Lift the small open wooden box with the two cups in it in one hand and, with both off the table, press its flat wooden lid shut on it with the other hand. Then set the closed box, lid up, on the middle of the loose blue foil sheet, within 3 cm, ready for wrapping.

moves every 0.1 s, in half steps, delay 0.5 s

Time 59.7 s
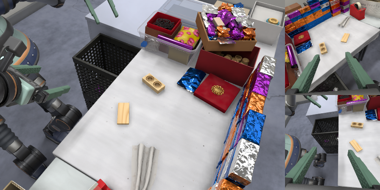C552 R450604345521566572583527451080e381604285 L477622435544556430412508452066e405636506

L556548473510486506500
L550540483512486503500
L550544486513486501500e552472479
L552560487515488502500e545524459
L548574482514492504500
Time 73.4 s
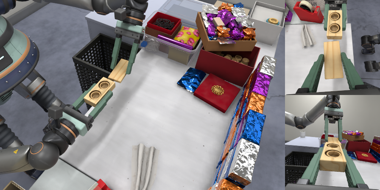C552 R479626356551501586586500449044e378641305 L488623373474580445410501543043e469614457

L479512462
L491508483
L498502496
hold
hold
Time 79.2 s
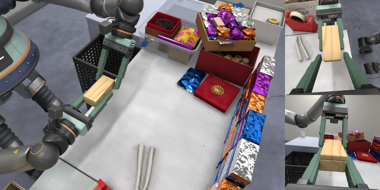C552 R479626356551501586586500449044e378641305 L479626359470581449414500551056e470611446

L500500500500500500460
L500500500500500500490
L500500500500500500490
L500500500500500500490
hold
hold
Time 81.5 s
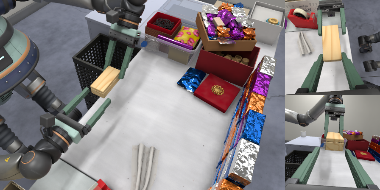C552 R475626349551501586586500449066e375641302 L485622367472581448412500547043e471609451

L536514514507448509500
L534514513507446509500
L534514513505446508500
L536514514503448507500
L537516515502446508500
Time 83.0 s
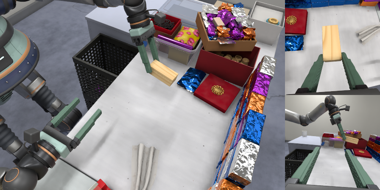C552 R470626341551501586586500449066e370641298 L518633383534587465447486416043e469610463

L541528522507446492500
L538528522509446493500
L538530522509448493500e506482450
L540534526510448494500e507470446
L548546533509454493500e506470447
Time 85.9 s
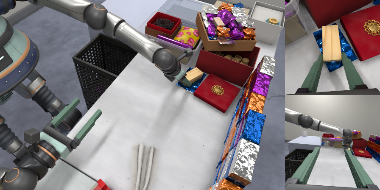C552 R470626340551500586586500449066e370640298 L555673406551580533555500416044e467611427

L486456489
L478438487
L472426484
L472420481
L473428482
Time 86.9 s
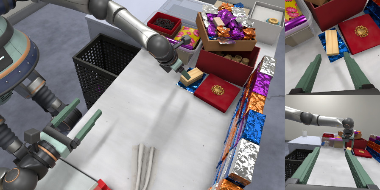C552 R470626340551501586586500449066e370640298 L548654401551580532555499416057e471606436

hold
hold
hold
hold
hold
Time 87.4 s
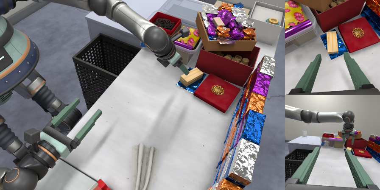C552 R470626340551501586586500449066e370640298 L545648399550580532555499416057e471603437

hold
hold
hold
hold
hold
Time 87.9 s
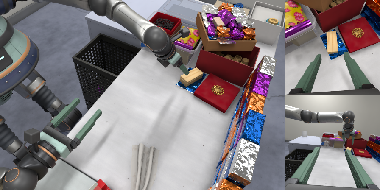C552 R470626340551501586586500449066e370640298 L545648399550580532555499416057e471603437

done
